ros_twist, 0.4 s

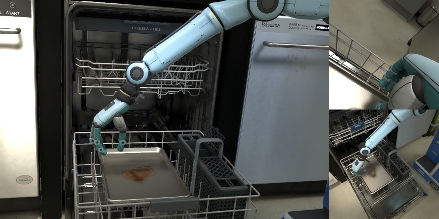R 430 896 244, 0 -18 -98, 1 98 -18, 34, tips 18 30 148, 25 82 149, 5 82 149, -15 82 145, -33 85 130. Camera -684 1037 725, 92 -26 -29, -24 -97 8

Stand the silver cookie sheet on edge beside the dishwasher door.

twist: {linear: {x: 0.005, y: 0.029, z: -0.065}, angular: {x: 0.00, y: 0.00, z: 0.00}}
gripper: {position: 0.034}
thumb: {thumb_x: 0.000, thumb_y: 0.000, thumb_z: 0.000}
index: {index_x: 0.000, index_y: 0.000, index_z: 0.000}
middle: {middle_x: 0.000, middle_y: 0.000, middle_z: 0.000}
ring: {ring_x: 0.000, ring_y: 0.000, ring_z: 0.000}
little: {little_x: 0.000, little_y: 0.000, little_z: 0.000}
